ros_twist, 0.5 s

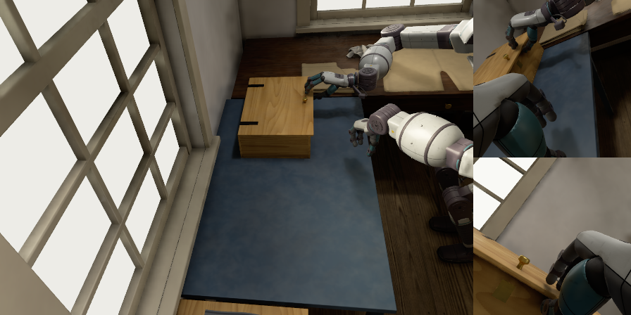R 808 -126 137, 76 0 -65, 65 0 76, 25, tips 21 36 153, 29 82 154, 6 82 155. L 606 215 109, 0 0 -100, -47 88 0, 50, tips 21 -23 153, 30 -94 154, 5 -93 154. Base. Camera 829 1408 1156, 18 -72 -67, -98 -14 -11

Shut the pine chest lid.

right_twist: {linear: {x: -0.013, y: -0.001, z: -0.003}, angular: {x: 0.00, y: 0.00, z: 0.00}}
right_gripper: {position: 0.031}
right_thumb: {thumb_x: -0.001, thumb_y: -0.015, thumb_z: 0.002}
right_index: {index_x: 0.000, index_y: 0.006, index_z: 0.000}
right_middle: {middle_x: 0.000, middle_y: 0.008, middle_z: 0.000}
left_twist: {linear: {x: 0.000, y: 0.004, z: 0.006}, angular: {x: 0.00, y: 0.00, z: 0.02}}
left_gripper: {position: 0.054}
left_thumb: {thumb_x: 0.000, thumb_y: 0.007, thumb_z: 0.000}
left_index: {index_x: 0.000, index_y: -0.006, index_z: 0.000}
left_middle: {middle_x: 0.000, middle_y: -0.008, middle_z: 0.000}
cmd_vel: {linear: {x: 0.000, y: 0.000}, angular: {z: 0.000}}
